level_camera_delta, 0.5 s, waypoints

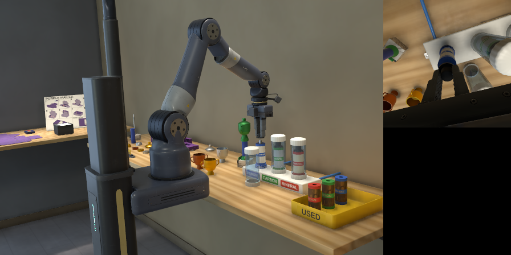R 270 318 1673, 0 100 0, 53 0 -85, 21. Base. Camera 503, -1 16 99, 100 5 0

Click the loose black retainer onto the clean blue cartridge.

R500528500500500500479 B500500500
